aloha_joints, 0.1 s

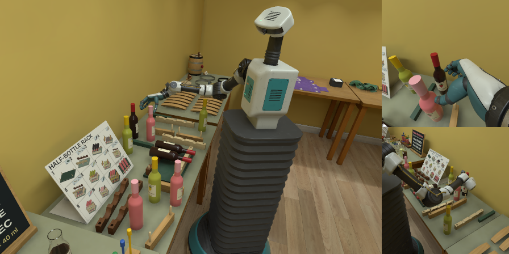R joints 11 47 81 81 -41 13, 548 -437 197, 36 64 -68, 92 -37 14, 77, tips 15 1 125, 21 93 125, 4 93 126, -12 93 122, -27 91 109. Torso joints 441. Base. Camera 532 1060 902, -16 -86 -48, -99 14 7
[0.191, 0.821, 1.421, 1.422, -0.708, 0.227, 0.80, 0.015, 0.001, 0.125, 0.021, 0.093, 0.125, 0.004, 0.093, 0.126, -0.012, 0.093, 0.122, -0.027, 0.091, 0.109, 0.441, 0.000, 0.000, 0.000]

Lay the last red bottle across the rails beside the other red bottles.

[0.221, 0.786, 1.330, 1.451, -0.638, 0.263, 0.80, 0.015, 0.001, 0.125, 0.021, 0.093, 0.125, 0.004, 0.093, 0.126, -0.012, 0.093, 0.122, -0.028, 0.094, 0.107, 0.441, 0.000, 0.000, 0.000]
